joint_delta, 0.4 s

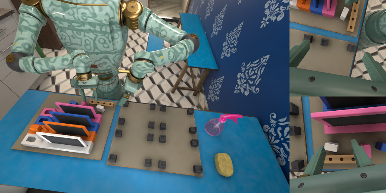R joints 66 7 -87 110 81 -119 129, 377 60 136, 36 11 -93, 16 -99 -5, 53. L joints 65 71 -60 122 126 -93 -14, 385 246 231, 0 -41 -91, -100 -1 0, 110. Torso joints 367. Base. Camera 774 354 724, -62 -1 -79, -10 99 7

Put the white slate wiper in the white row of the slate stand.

R466386504288577479649500 L500500500500500501500500 B500500500
